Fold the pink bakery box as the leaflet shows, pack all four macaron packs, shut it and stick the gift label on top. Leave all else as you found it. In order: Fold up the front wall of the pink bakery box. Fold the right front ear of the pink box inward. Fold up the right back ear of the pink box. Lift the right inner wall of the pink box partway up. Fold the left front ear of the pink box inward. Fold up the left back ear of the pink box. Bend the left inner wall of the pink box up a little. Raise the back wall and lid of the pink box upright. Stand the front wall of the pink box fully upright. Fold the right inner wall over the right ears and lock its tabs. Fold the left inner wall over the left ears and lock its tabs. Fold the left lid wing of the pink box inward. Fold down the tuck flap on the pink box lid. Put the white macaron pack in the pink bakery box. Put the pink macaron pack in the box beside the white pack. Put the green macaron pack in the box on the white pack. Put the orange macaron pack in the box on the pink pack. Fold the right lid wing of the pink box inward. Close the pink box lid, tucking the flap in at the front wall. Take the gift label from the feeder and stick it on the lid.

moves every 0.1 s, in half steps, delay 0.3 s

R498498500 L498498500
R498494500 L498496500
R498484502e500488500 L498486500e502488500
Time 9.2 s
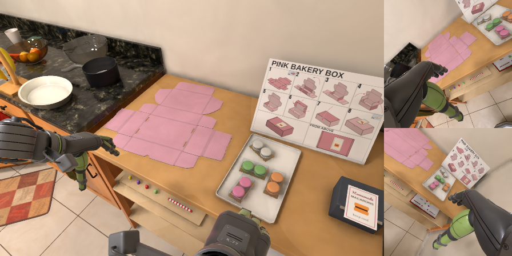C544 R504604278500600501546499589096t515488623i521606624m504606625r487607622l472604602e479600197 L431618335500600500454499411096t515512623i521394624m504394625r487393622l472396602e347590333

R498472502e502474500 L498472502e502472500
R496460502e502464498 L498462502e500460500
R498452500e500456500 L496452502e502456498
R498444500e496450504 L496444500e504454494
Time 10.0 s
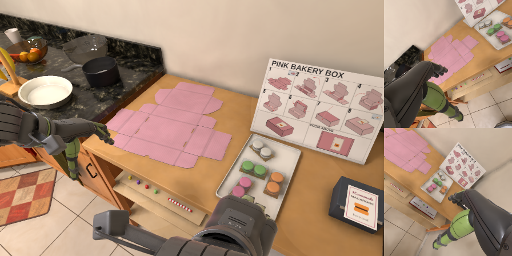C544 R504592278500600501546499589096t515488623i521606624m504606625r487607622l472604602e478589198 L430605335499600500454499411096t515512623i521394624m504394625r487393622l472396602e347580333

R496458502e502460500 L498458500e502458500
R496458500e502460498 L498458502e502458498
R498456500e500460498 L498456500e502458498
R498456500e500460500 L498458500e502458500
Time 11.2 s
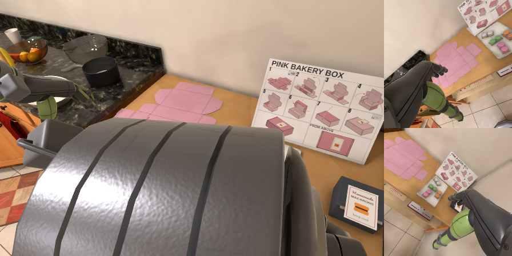C544 R504565278500600501546500589096t515488623i521606624m504606625r487607622l472604602e479561197 L431579335500600500454499411096t515512623i521394624m504394625r487393622l472396602e347551333

hold
hold
hold
R500502498
R508516492500502500500
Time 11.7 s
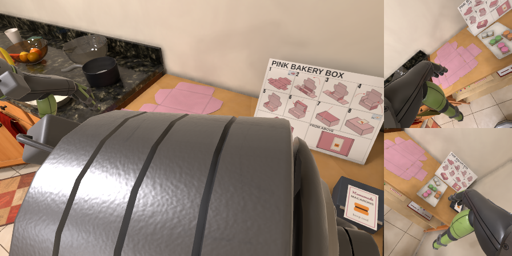C544 R505566278500600501546500589096t515488623i521606624m504606625r487607622l472604602e479561197 L431579335499600500454499411096t515512623i521394624m504394625r487393622l472396602e347551333

R517536487502504502500
R523554483502504504500e519546477
R525574485502502506500e523558477
R520592495502498508500e529572479
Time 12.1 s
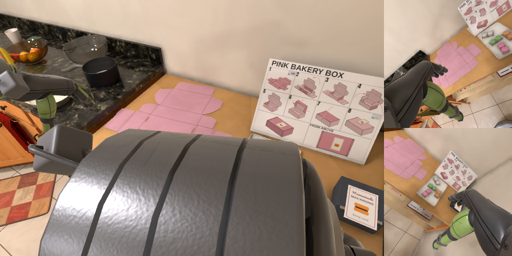C544 R506568277500600501547500588096t515488623i521606624m504606625r487607622l472604602e480562196 L431579335500600500454499411096t515512623i521394624m504394625r487393622l472396602e347551333

R508608508502494508500e537588486
R491616524502490506500e538596496
R470618545504482504500e540602510
R447612561506476502500e539600526
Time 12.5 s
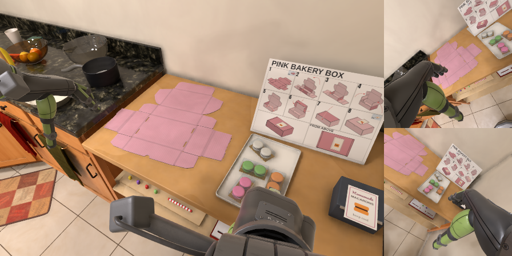C544 R511586275494600502547501588096t515488623i521606624m504606625r487607622l472604602e485575192 L431579335500600500454499411096t515512623i521394624m504394625r487393622l472396602e347551333

R422598574506470500500e538598544
R400582581508464498500e535592558 L496498500
R386566582512460497500e531582568
R376546578514458495500e524562571
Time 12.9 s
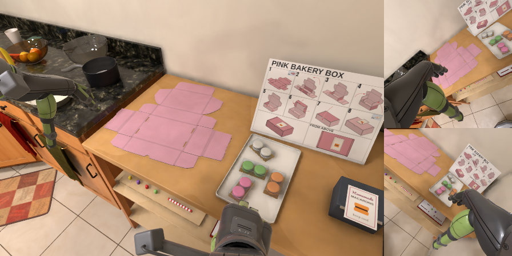C544 R503612286491599505533499594096t515488623i521606624m504606625r487607622l472604602e493596193 L431579335499600500454499411096t515512623i521394624m504394625r487393622l472396602e347551333

R373532564514460493500e518548571
R377520548514462491500e513532567
R392510533512468493500e509520557
R413506522510474495500e506512544
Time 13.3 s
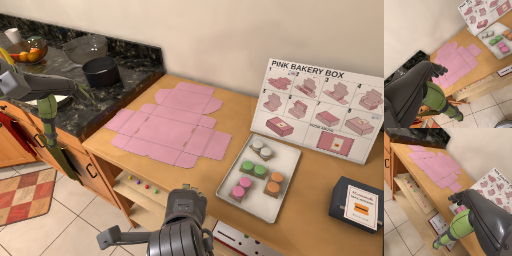C544 R479625304493599510504490599096t515488623i521606624m504606625r487607622l472604602e500614208 L431579335499600499454499411096t515512623i521394624m504394625r487393622l472396602e347551333

R439502513508480496500
R466498506506488498500
hold
R496498498
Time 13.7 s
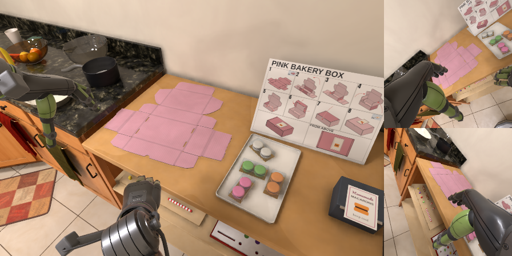C544 R458628311495598517481482596096t515488623i521606624m504606625r487607622l472604602e502619222 L431579335500600500454499411096t515512623i521394624m504394625r487393622l472396602e347551333

hold
hold
hold
hold
R496498498
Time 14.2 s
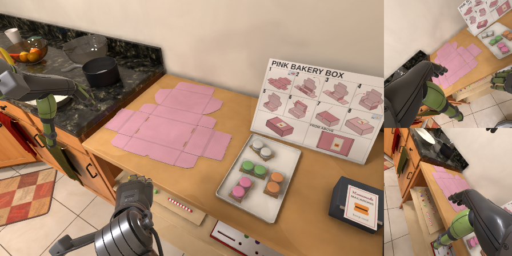C544 R456628311495598519477481595096t515488623i521606624m504606625r487607622l472604602e503620224 L431579335499600500454499411096t515512623i521394624m504394625r487393622l472396602e347551333

R494496498
hold
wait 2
B503499500
B510495501
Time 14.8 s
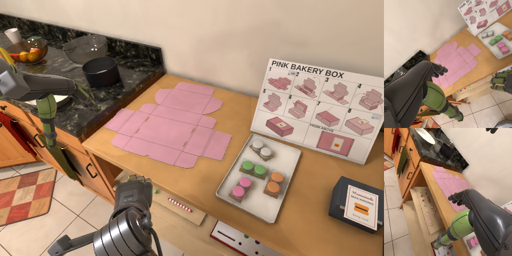C544 R455628311495598519477481595096t515488623i521606624m504606625r487607622l472604602e503620224 L431579335499600500454499411096t515512623i521394624m504394625r487393622l472396602e347551333

B520489503
B529484504
B538480505
B546476506
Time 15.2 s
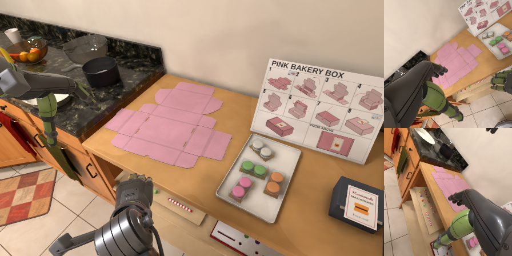C544 R458627313495598519477480595096t515488623i521606624m504606625r487607622l472604602e506620227 L433578337500600500455500411096t515512623i521394624m504394625r487393622l472396602e351551335

B552474507
B556472507
B558470507
B558470508
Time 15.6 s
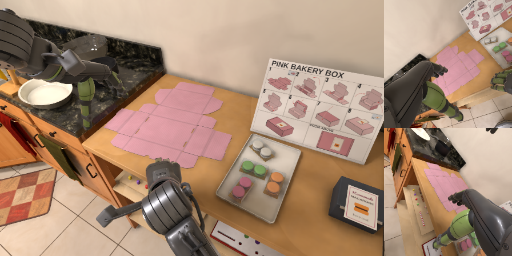C544 R472628326495598519476481595096t515488623i521606624m504606625r487607622l472604602e519620238 L447579349500600500456500410096t515512623i521394624m504394625r487393622l472396602e362551344

B556471508
B553473507
B549475506
B543478505
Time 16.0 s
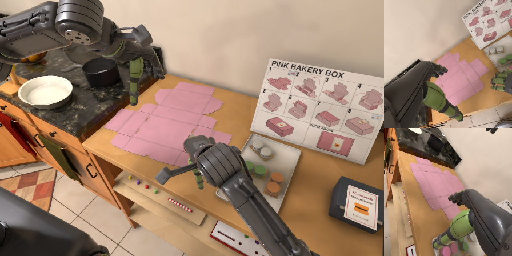C544 R494628345494598518474481594096t515488623i521606624m504606625r487607622l472604602e541620257 L468579368499600499458499409096t515512623i521394624m504394625r487393622l472396602e382551360

B534482504
B525486504
B516491503
B507496501
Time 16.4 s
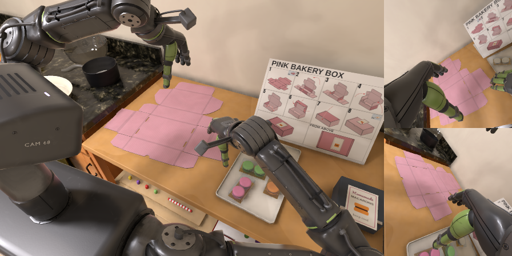C544 R510628360494598518472481594096t515488623i521606624m504606625r487607622l472604602e561620275 L485579383499600499460499409096t515512623i521394624m504394625r487393622l472396602e399551374

hold
hold
hold
hold
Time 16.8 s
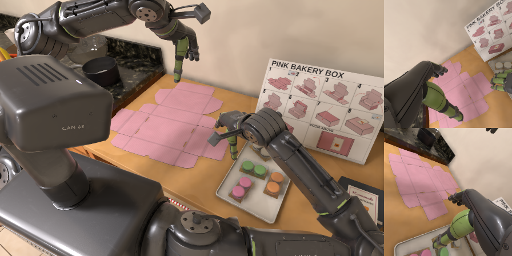C544 R515628365494598518471481594096t515488623i521606624m504606625r487607622l472604602e568620281 L489579387499600499460499408096t515512623i521394624m504394625r487393622l472396602e405551379

hold
hold
hold
hold
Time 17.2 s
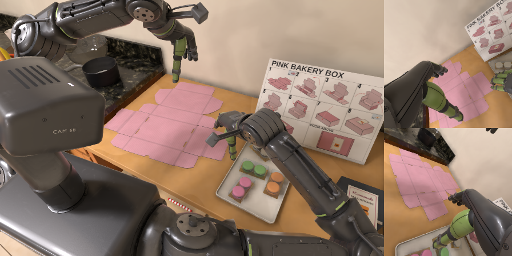C544 R515628365494598518471481594096t515488623i521606624m504606625r487607622l472604602e568620281 L489579387500600499460499408096t515512623i521394624m504394625r487393622l472396602e406551379

hold
hold
Ri499500500m500493500r500499500
Ri497500500m500467494r500480501l501492504
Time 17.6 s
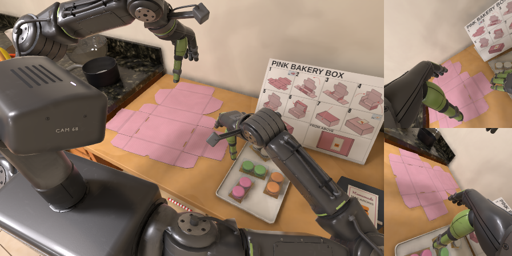C544 R515628364494598518471481594096t515488623i521606624m504606625r487607622l472604602e568620281 L489579387500600500460499408096t515512623i521394624m504394625r487393622l472396602e406551379

Ri495500500m501445473r501448487l503463506
Ri495500500m502450457r502438457l507439486
Rm502473461r502459447l506447460
Rr502486461l505474456
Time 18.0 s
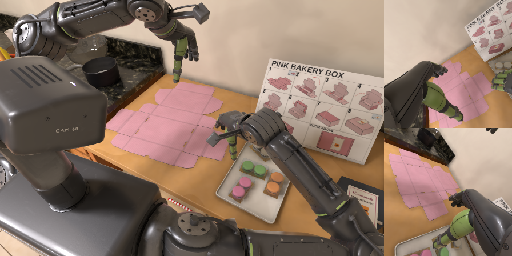C544 R515628365494598518471481594091t515488623i519606624m504583623r487594623l472599605e568620281 L489579387500600499460499408096t515512623i521394624m504394625r487393622l472396602e406551379

Rm500498493r501499488l500496474
Rm500499494r500500498l500500492
Rr500500498
R492500502t500504501i500492501m500500497r500500496l500501496 L494504502500502500500
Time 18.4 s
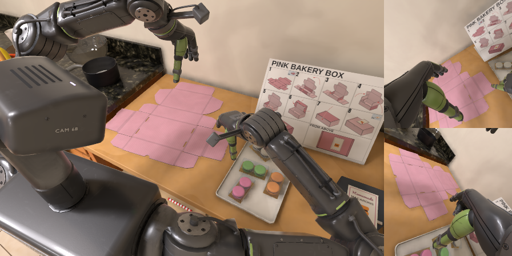C544 R515628364494598518471481594072t515488623i515605624m506544579r490540569l479538567e568620281 L489579387500600500460499408096t515512623i521394624m504394625r487393622l472396602e406551379

R463514512t500512501i500483498l500501496 L479538521500518500500
R429530526t500512501i500484496 L462580542500536500500
R408538537t500512499i500485487 L449604557500546498500
R406540539t500510493i501488485 L447608559500548498500e413584564
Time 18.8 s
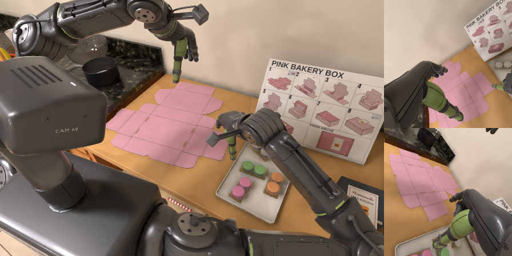C544 R514628365494598518472481594066t515490624i515600625m506544574r490540567l478539561e568620281 L488580387499600500458499409096t515512623i521394624m504394625r487393622l472396602e405551380

R408540535t500512486i500496493 L449606553500548500500e417586550
R410540531t501511484i501498495 L451604550500550500500e420590540
R410538531t499504491i500499498 L451604550500548500500
R410540533502502500500t499501499i500499500 L451606554500548500500
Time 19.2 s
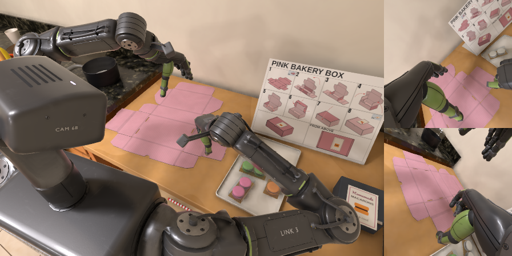C544 R493638374494598518471481594037t516509618i516578610m506544574r490540566l478539560e561630307 L477606401500600500427500431096t515512623i521394624m504394625r487393622l472396602e384571396

R410540533t500505499i501495498m500500498r500501499l500500499 L451606554500548500500
R412540534t500503499i500499499m501500500r500501500l501500500 L451604554500548500500
R414542532t501507498i501495498m500500498r500500498l501500498 L451602554502548500500e456570498
R418546530t500499498i499503500m500500501r500500501l500500501 L453600554502546500500
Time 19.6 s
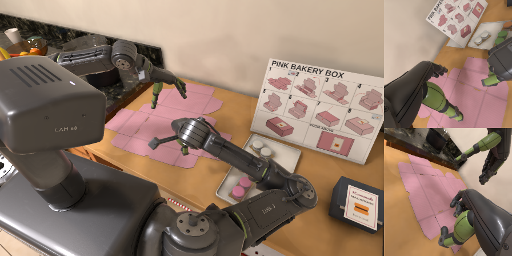C544 R476646381494598518472481594032t515514610i516578609m506544574r490540566l478539560e552636321 L469626411500600499409499458096t515512623i521394624m504394625r487393622l472396602e372586401

R424550528 L455594550502546500500
R429552526t500497499l500500501 L458588548502546500500
R435556525i500501500 L460578546502542500500
R439556521 L462570542502540500500
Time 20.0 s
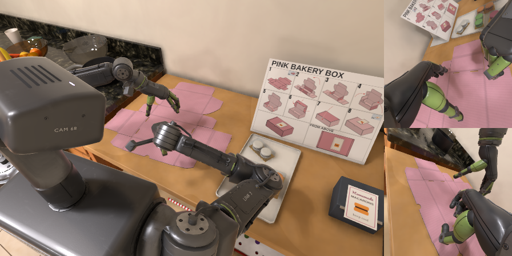C544 R456658389495598519472481594027t516518607i516577607m506544574r490540566l479539560e534645337 L457650424500600499400500496096t515512623i521394624m504394625r487393622l472396602e362606401

R463536510e470514506 L477542525502526500500
R488512501 L492514508
L502496498502502500500
R502498496
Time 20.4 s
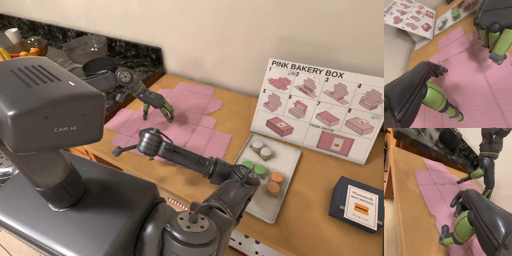C544 R444668394495598518472481594029t516517607i516578607m506544574r490540566l479539560e525650340 L450665433500600499402500521096t515512623i521394624m504394625r487393622l472396602e363614401

hold
hold
hold
R502498498
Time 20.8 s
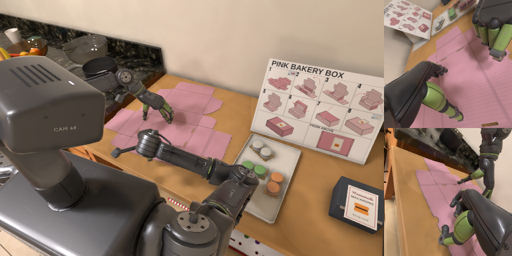C544 R444669394494598519472480594029t516517607i516578607m506544574r490540566l479539560e523651340 L450665433500600500403500523096t515512623i521394624m504394625r487393622l472396602e364615401

R504498496 L502494496
hold
hold
R502498498
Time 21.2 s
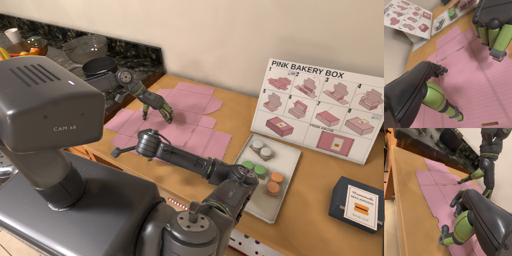C544 R444669394494598519472480594029t516517607i516578607m506544574r490540566l479539560e524651340 L450665433500600500403500523096t515512623i521394624m504394625r487393622l472396602e364615401

hold
Re506488504
R500496498e513466515
Re519450521
Re519444523
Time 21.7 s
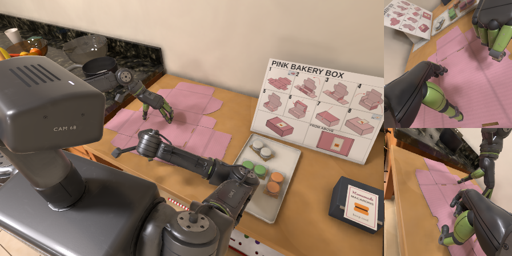C544 R444669394494598519472480594029t516517607i516578607m506544574r490540566l479539560e524651340 L450665433500600500403500523096t515512623i521394624m504394625r487393622l472396602e364615401

Re517444521
R500498496
hold
Re502494502
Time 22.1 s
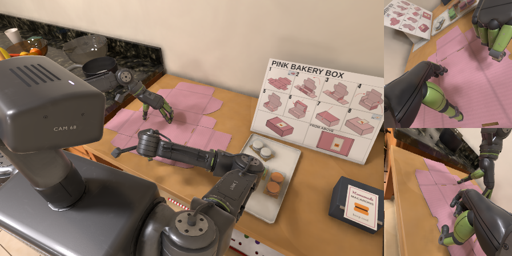C544 R444669394495598519472480594029t516517607i516578607m506544574r490540566l479539560e527642343 L450665433500600500403500523096t515512623i521394624m504394625r487393622l472396602e364615401

hold
hold
R508530496 L506532494
R512558495500498500500 L508562492500500502500e510520501
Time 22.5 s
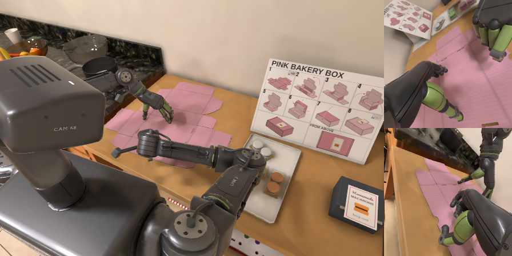C544 R444669394494598519472480594029t516517607i516578607m506544574r490540566l479539560e529637345 L450665433500600500403500523096t515512623i521394624m504394625r487393622l472396602e364615401

R512550495 L506560494
R506522498 L504532498
R500508498 L500524498
L498530496
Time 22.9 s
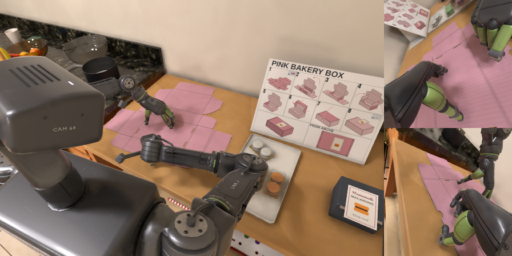C544 R446677394494598519471481594029t516517607i516578607m506544574r490540566l479539560e530640342 L451673432499600500403500523096t515512623i521394624m504394625r487393622l472396602e365618401

L498530496m499498501
hold
hold
R509502514t502499500 L496528496m498497502
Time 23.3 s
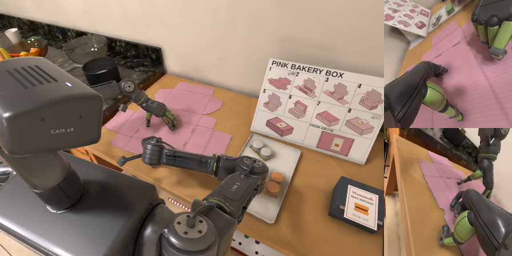C544 R446678393494598519471480594029t515517607i516578607m506544574r490540566l479539560e530642341 L451675433503600500403503523096t515513623i521394624m505395624r487393622l472396602e365620401

R515502527502500500500 L496530494
R515500527506500498500 L496530494m498496502
R511500517512502497500 L496532492
R509496512522502491500t498501500 L496532494t502499501
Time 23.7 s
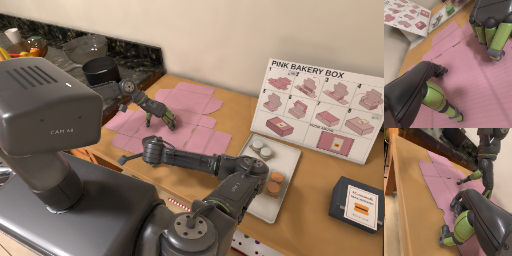C544 R446678395494598519471480594029t517517607i516578607m506544574r490540566l479539560e530642341 L451675433503600501403503523096t515513623i521394624m504395624r487393622l472396602e365620401

R507492510531502486500t496502499e496504500 Lm500495502
R505488510537500486500t495503499 Lt504499501
R505484510537500486500t494504499 Lm501495501
R506482506533500488500t493505498 Lm502497501
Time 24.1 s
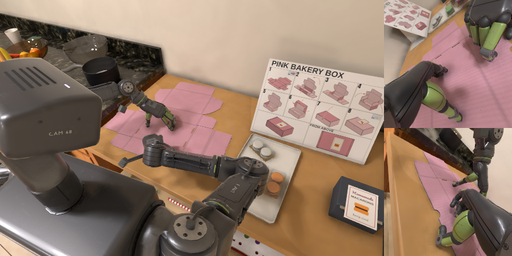C544 R447677397500595532470470590032t521513608i516578607m506544574r490540566l479539560e530642341 L451675432504600501403504523096t513512623i521394624m502395625r487393622l472396602e364620401

R506478508527500489500 Lt506500501m503499501
R509478512t493506497
R511476517 Lm504500501
R513474523498502502500t494506498 Lt507500501m505501501
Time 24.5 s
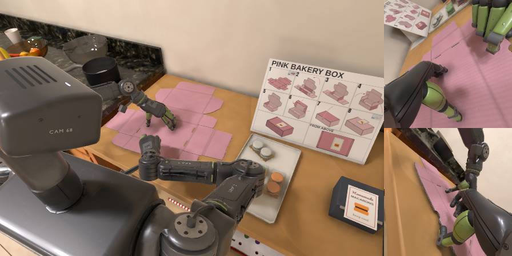C544 R447674397507586551466454582032t519514608i516578607m506544574r490540566l479539560e529644341 L451675433504600501403504522096t512512623i521394624m501391626r487393622l472396602e364620401

R513474527492502504500t494505498e509470512 Lt508501500
R513476527484500507500t497502499 Lm505503501
R511476521480498509500t503498501 Lt507500500m504503501
R511476521477500511500t504497501 Lm504504501
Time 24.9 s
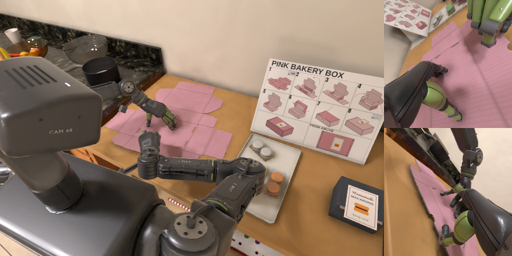C544 R449668400508586551467454582026t512520606i516578607m506544574r490540566l479539560e529641342 L451675433504600501403503522096t514512623i521394624m503390625r487393622l472396602e365620401

R511478523475500511500t503497501
R513482527478500509500 Lt505498501m503505502
R515484529478500509500
R514488531480500509500 Lm503506503
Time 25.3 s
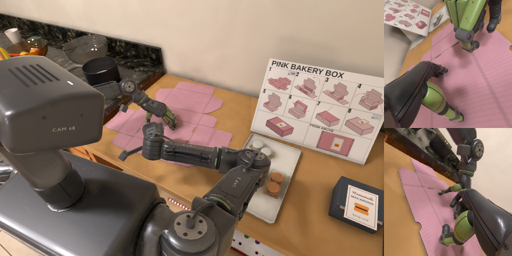C544 R451664404502593536469467589028t515517606i516578607m506544574r490540566l479539560e532635344 L452675433503600501403503522096t516514622i521394624m504391624r487393622l472396602e365620401

R518490533482500509500 Lt505497501
R535494526494500508500 Lm503507503
R553494519504500504500e539492474 Lt504497501m502507503
R561502515508500502500 Lm502508503
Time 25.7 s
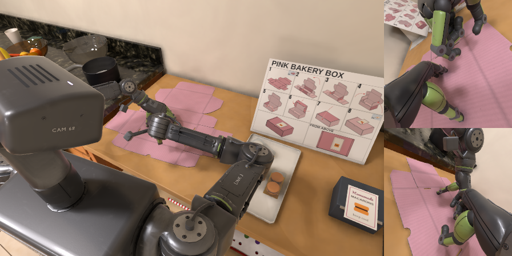C544 R454662411495598521471479593029t516517607i516578607m506544574r490540566l479539560e532630345 L452675433503600501403503522096t516513623i521394624m504391625r487393622l472396602e365620401

R559508517508500502500
R551516519506500502500 Lm502509502
R539518518504500502500 Lt503496501
R527520515504500500500 Lm502510502
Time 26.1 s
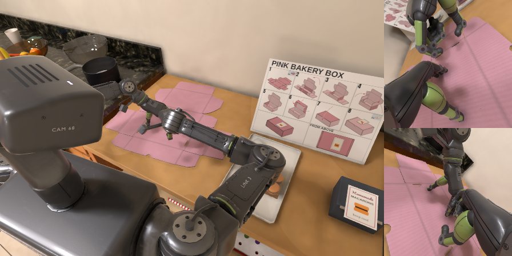C544 R464662414493597524472475593029t516516607i516578607m506544574r490540566l479539560e538630341 L452675433504600501403503522096t516513623i521394624m504391625r487393622l472396602e365620401

R516516509 Lt503494502
R499496486 Lm502510503
R484476459 Lt503493502
R477476445 Lt503492502m502511503
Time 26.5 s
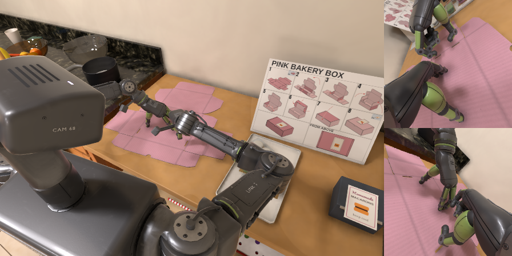C544 R471666418492596527472472592029t516516607i516578607m506544574r490540566l479539560e543632336 L452675433504600501403503522096t516514622i521394624m504392624r487393622l472396602e365620401

R475488441e508502492 Lt503492502
R477502445e504506494 Lt503491502m502512503
R486508451
R526510455498500500500 Lt503492502m502513503
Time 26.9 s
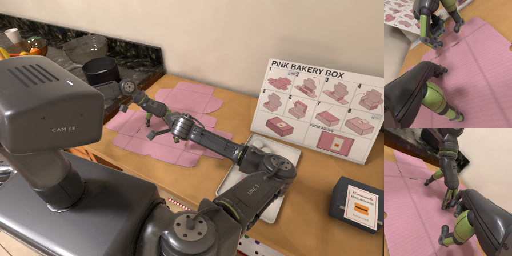C544 R468663410492596527472472592029t516516607i516578607m506544574r490540566l479539560e544632334 L452675433503600501403503522096t516513622i521394624m504391625r487393622l472396602e365620401

R566508453496500500500 Lt502493501
R587506450496500500500 Lt502495501m502515503
R580506454496500500500e556476421 Lt502496501
R549504472 Lm502516504
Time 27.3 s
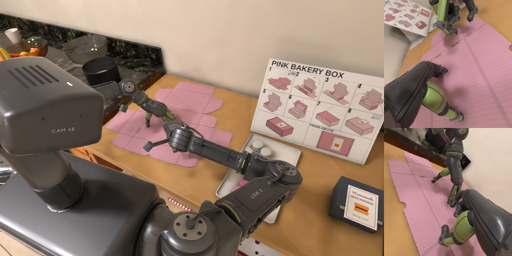C544 R472665398493596526472473592029t516516607i516578607m506544574r490540566l479539560e550634326 L452675433503600501403503523096t516512623i521394624m504391625r487393622l472396602e365620401

R516500491 Lt502495501
Lm503515503
hold
Lt501495501
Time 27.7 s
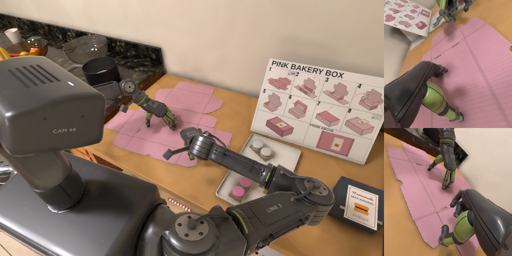C544 R483666391492597524472474593029t516516607i516578607m506544574r490540566l479539560e558630315 L452675433504600501403503522096t516513622i521394624m504393625r487393622l472396602e365620401

Lt501496501
R500500502
Lm503516502
Lt500495501
hold
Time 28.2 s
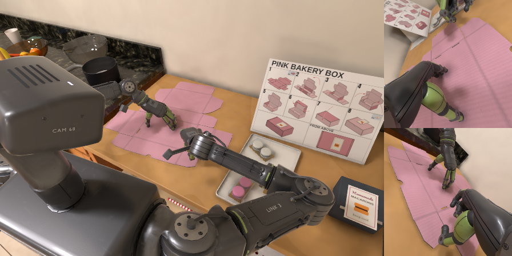C544 R483666391492597524472475593029t516516607i516578607m506544574r490540566l479539560e558630315 L452675433504600501403504522096t516513622i521394624m504393625r487393622l472396602e365620401

hold
hold
hold
hold
Lm503517503
Lt500495501
Lt499495501
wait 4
Lm503518503
hold
hold
R452502506498498498500 Lm503518502
R401508509496498498500
R373514510494500498500 Lm503518502
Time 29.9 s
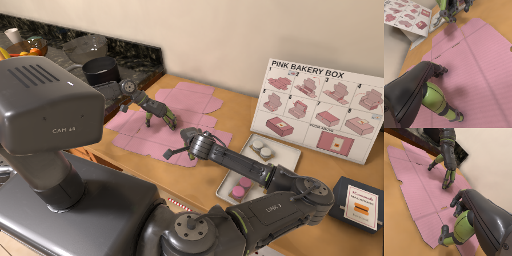C544 R483666391492597524472475593029t516516607i516578607m506544574r490540566l479539560e558630315 L452675433504600501402503522096t516513622i521394624m504393625r487393622l472396602e365620401

R373518510494500500500e409530594 Lt499495501
R387526508496498500500e414526574
R412532506e425528548
R448538503498500500500
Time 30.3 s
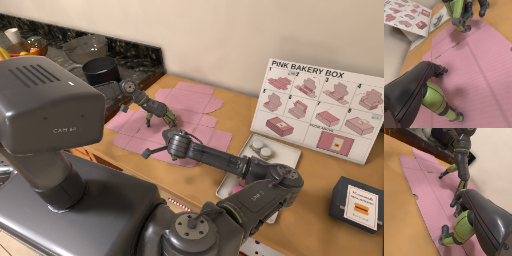C544 R460669394493598520471479593029t516516607i516578607m506544574r490540566l479539560e542637334 L452675433504600501403503522096t515513622i521394624m504394625r487393622l472396602e365620401

R478540503 Lm503516503
R496530502500500500500
R500516500 Lt499496500m502512503
Lm501509503
